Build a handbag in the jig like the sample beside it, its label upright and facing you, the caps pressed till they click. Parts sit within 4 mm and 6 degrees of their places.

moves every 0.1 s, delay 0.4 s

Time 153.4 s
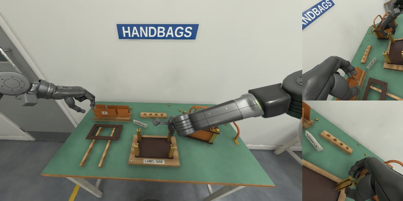C538 R527617336497600502510498599032t515523625i524570626m506569625r490540566l479539559e594530296 L425579339512598512433517428025t515473624i524433625m506432625r490460566l479461559e365549250

R543470492504481501500e559517442 L489536546501479501500t500502501i500499501m500501501r500500501l500500501
R544470492504480500500e554521438 L489537547501479500500t500498500i500501500m500502500r501500500l500499500
R544470492504480500500e546525437 L488536546501479500500t500502500i500499500m500500501r500500501l500500501
R545470492504480500500e536525439 L488535546501479501500
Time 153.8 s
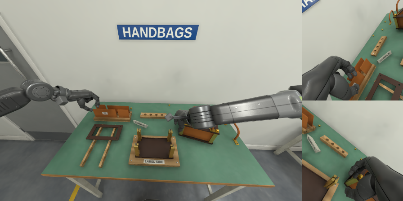C538 R537606334497600504497496600032t515523625i524570626m506569625r490540566l479539559e606527287 L421591353509599514450516415021t515470624i524435625m506433625r490460566l479461559e367547257

R545471492504480500500e527522443 L489533543501480501500
R545470492504480500500 L491528537501484501500m500500499
R545470492504480500500 L493521527501488500500
R543471492503481500500 L496512517501492500500
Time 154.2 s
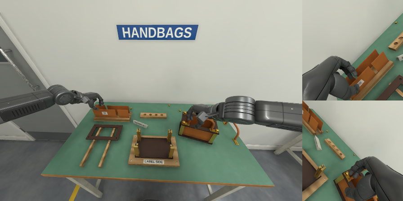C538 R555594331494599509469490594032t515523625i524570626m506569625r490540566l479539559e630537258 L415607373504599516478516404021t515471624i524435625m506434626r490460566l479461560e374546274

R539473492503482500500
R531478493503485500500
R522484495502489500500
R513490497501493500500
